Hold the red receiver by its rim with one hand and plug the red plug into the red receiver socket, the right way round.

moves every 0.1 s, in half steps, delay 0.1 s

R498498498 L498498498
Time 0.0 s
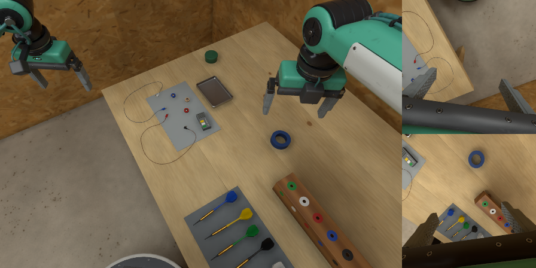C560 R551616329500600501600500491110e577547239 L412623356500600500400500509110e329586319

hold
R504496494500502500500
R514494490502504498500
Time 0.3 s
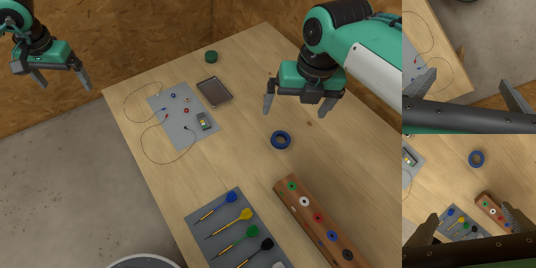C560 R551616329500600500600500491110e577547240 L412623356500600499400500509110e329586319

R524494484502508498500
R534496478502510498500
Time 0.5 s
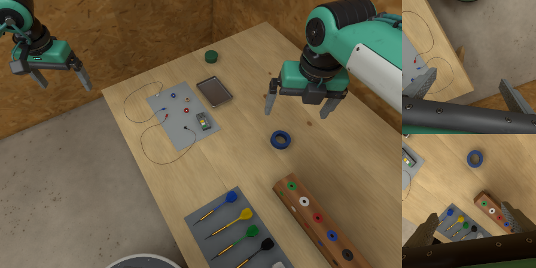C560 R552615328500600501599500490110e577548238 L412623356500600499400500508110e329586319

R542496474502514498500
R548496468502516500500e514514466
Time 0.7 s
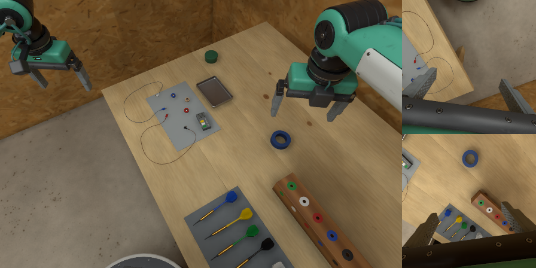C560 R555615327500600501599500487110e579549235 L411623356500600499400500508110e329586319

R554498462500518500500
R558504458500520500500
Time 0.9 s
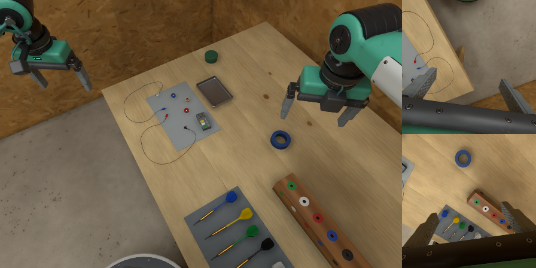C560 R561615323501600502598500480110e581551231 L412623356500600499400500508110e329586319

R558510456502520500500
R554516454502522500500e520540454
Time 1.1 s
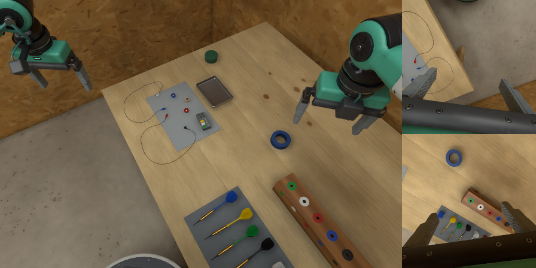C560 R566615320501600502597500475110e583555226 L412623356500600499400500508110e329586319

R550522452500522502500e518542458
R546530454498522504500e520552462
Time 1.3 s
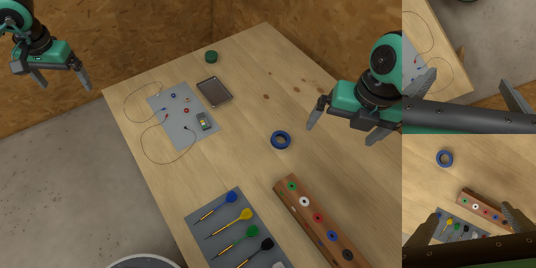C560 R573617316500600503595501468110e586560220 L412623356500600499400500508110e329586319

R538538458498520504500e520562466
R528544464498518506500e518568474
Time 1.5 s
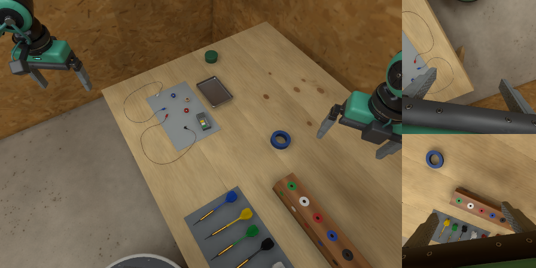C560 R579621310499600503591503458110e588566215 L412623356500600499400500508110e329586319

R518548472498518506500e516572482
R508550480498516506500e514574492
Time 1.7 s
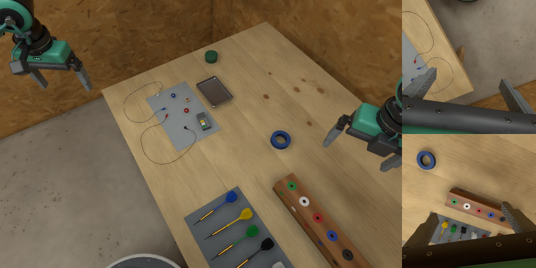C560 R583626306496600503588504452110e590574211 L412623356500600499400500508110e329586319

R496554488496512506500e512578502
R484554496496508506500e512588514
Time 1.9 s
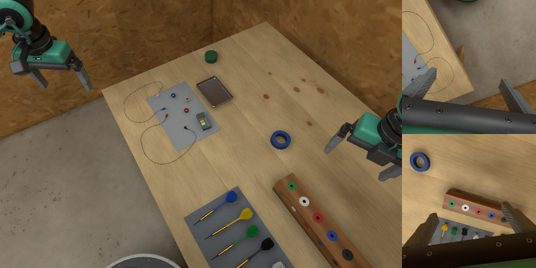C560 R584630305495600503585506448110e592582210 L412623356500600499400500508110e329586319

R474550506496506504500
R464546518496502504500e506590538
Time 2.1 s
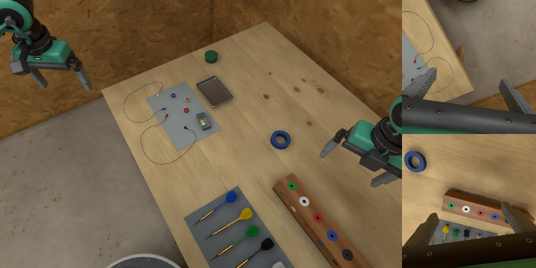C560 R583637304492600501582508444110e593590210 L412623356500600499400500508110e329586319

R458542524e502582546
R454532534e496576554
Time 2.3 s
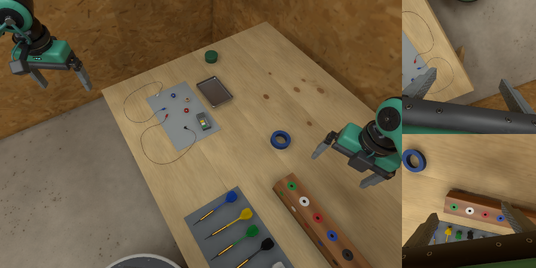C560 R579643306490600500581508442110e593598214 L412623356500600499400500508110e329586319

R450524538498498498500e494564560
R446518538498496498500e492550560
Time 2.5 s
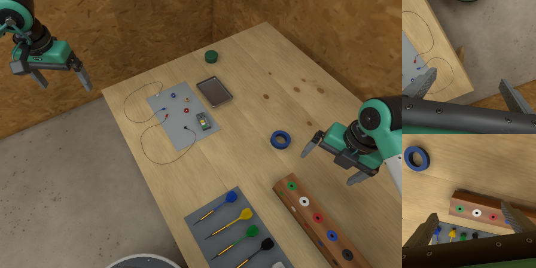C560 R575646310490599500582508443110e593606219 L412623356500600499400500508110e329586319

R446510540500494496500e490540562
R448504540500494494500e488534562
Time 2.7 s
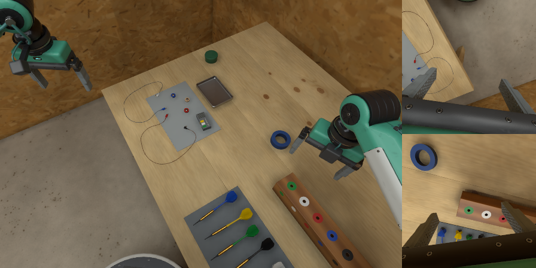C560 R569649314491600498582507444110e592611225 L412623356500600499400500508110e329586319

R452498538502494494500e486526562
R454496534502494494500e486520556
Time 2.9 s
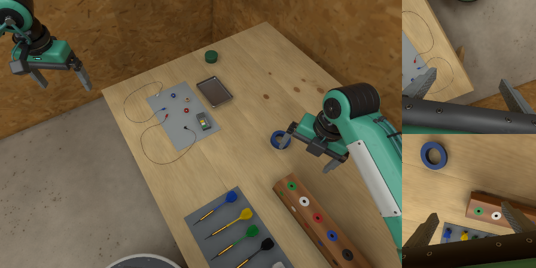C560 R563649319493600498584505446110e591614232 L412623356500600499400500508110e329586319

R458494530502496494500e486514552
R464492526502496494500e488506546
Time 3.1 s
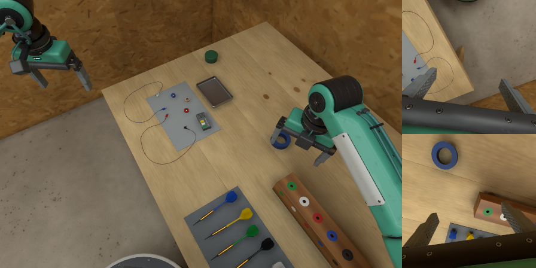C560 R559649323495600499585504448110e590616237 L412623356500600499400500508110e329586319

R468490522502496494500
R476490516502496496500
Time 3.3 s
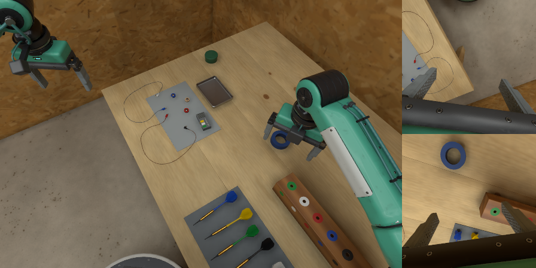C560 R555649326497600499586502449110e589617242 L412623356500600499400500508110e329586319

R482492510
R488494506500498498500
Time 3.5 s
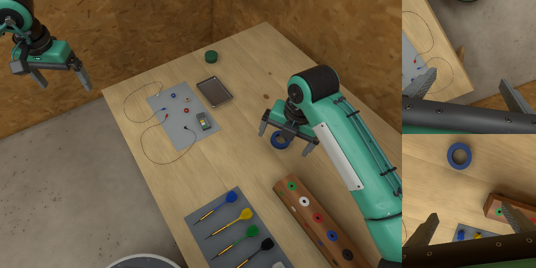C560 R552648328499600500587501450110e588617245 L411623356500600499400500508110e329586319

R494496500500500498500
hold
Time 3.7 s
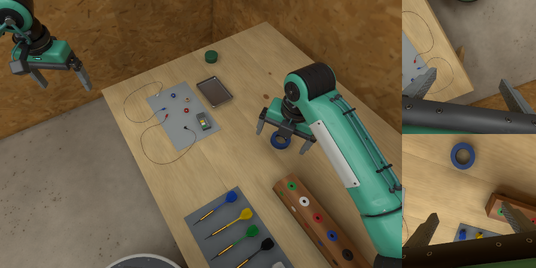C560 R551647329499600500587501450110e587618247 L412623356500600499400500508110e329586319

R498498498
hold
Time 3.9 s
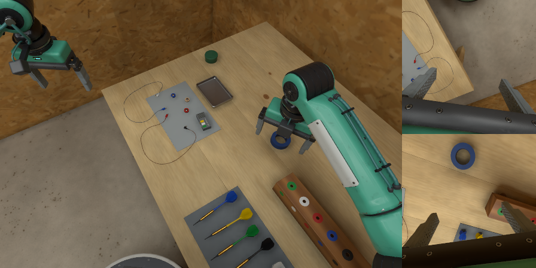C560 R551647329500600500587500450110e587618247 L412623356500600499400500508110e329586319

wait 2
R498496496
R496496496
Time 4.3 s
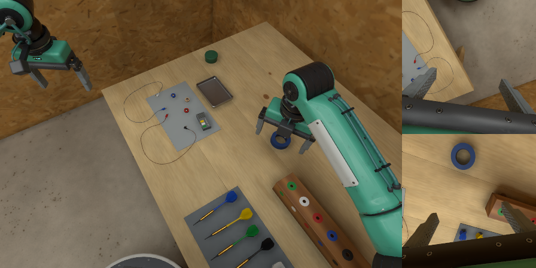C560 R551647329500600500587500450110e587618247 L412623356500600499400500508110e329586319

R496496496
hold
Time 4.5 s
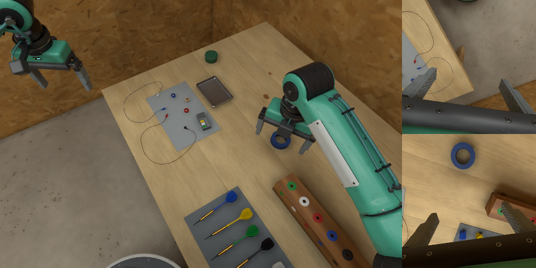C560 R551647329500600500587500450110e587618247 L412623356500600499400500508110e329586319

hold
R480500512502496500493e492500522 L498498498500476500500
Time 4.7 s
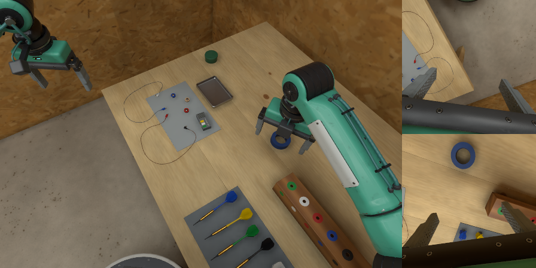C560 R551647329500600500587500450110e587618247 L412623356500600499400500508110e329586319

R460502528502492498481e486502540 L498498498500448500500
R438506544502490498500e476500564 L498500498500422500500
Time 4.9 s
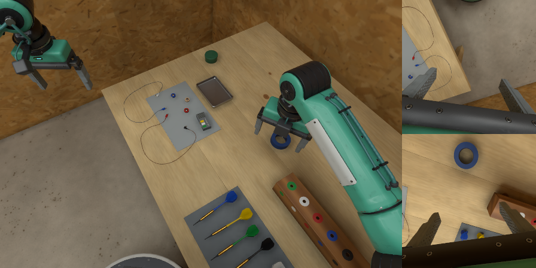C560 R549647330500600500587500451103e587618248 L412623356500600499400500502110e329586319

R426508554502488498487e468502576 L496500498500404500500
R416508560502486498500e458506586 L498498498500394500500
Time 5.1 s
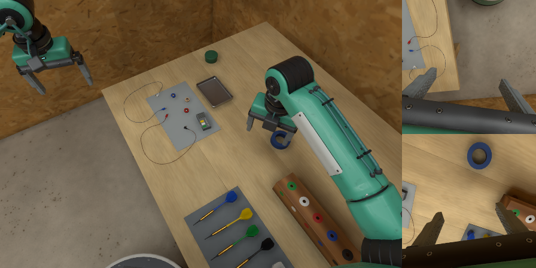C560 R541648336501600501590500455081e584618254 L412623356499600499406499465110e329586319

R414508562504484500487e452508586 L498498498502394500500
R412510564504484500500e448506584 L498498498502394500500
